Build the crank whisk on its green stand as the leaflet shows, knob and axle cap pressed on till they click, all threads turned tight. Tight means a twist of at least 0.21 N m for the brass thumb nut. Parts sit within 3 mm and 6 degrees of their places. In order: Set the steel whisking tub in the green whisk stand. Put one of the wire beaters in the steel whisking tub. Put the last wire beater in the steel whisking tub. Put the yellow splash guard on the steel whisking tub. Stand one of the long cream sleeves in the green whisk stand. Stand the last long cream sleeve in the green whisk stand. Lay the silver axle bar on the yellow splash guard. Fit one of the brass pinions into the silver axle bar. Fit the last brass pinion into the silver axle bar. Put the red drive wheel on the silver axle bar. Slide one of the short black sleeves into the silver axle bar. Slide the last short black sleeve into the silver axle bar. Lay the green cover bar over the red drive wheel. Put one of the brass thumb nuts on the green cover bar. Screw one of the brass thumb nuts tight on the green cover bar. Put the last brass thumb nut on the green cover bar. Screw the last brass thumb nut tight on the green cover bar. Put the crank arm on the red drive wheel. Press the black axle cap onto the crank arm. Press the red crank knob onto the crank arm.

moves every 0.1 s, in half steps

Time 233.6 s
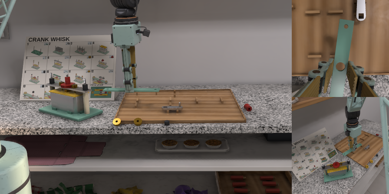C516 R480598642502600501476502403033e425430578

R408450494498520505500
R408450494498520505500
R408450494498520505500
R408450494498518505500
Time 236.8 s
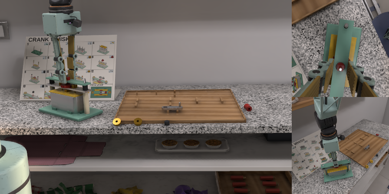C516 R422587637500600500437500422033e392416563

hold
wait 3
R500502500500500500516
hold
hold
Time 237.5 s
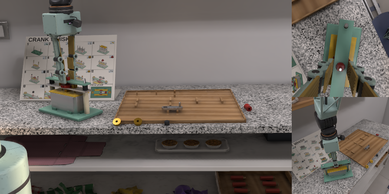C516 R422587637500600500437500422036e392416563

R500500500
hold
hold
hold
R500480500
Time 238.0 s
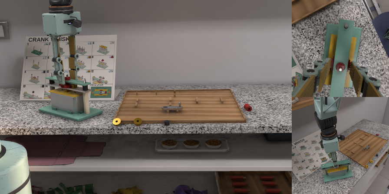C516 R422588637500600500437500422050e392416563

R503460496500498500500
R519452485501488497500
R535462476499476494500
R544472469498468492500
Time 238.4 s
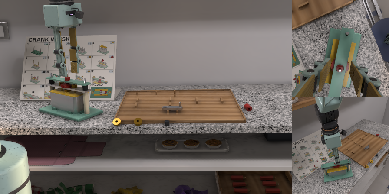C516 R426579635502600500445502417050e390414555

R547484465499466489500
R551488463498466488500
R551488463498466488500
R551490465498464488500
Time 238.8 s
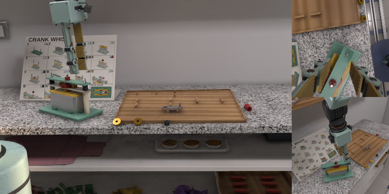C516 R436576627509600502468505405050e390412547

R551488463498464488500
R549488464498466488500
R551490463497466486500
R549490464497466486500
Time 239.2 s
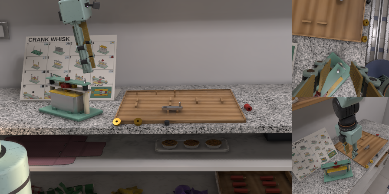C516 R447573619515599505495506400050e389411540

R548492467498466488500
R546496468498466488500
R543500467498466488500
R542504468499466487500
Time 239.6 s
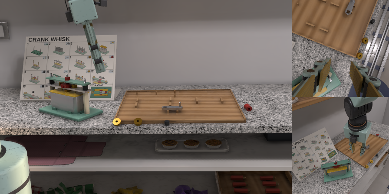C516 R457572612520597510521505402050e388410534

R543510470500466488500
R542514472502466487500
R539518472503466489500
R533518473503470489500
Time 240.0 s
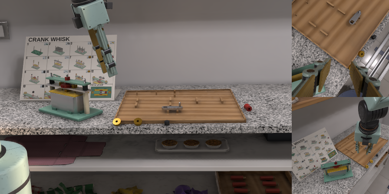C516 R466575606523596518546505412050e389410531

R530520479502472492500
R524520482502474492500
R523520483501480493500
R517518486502484495500
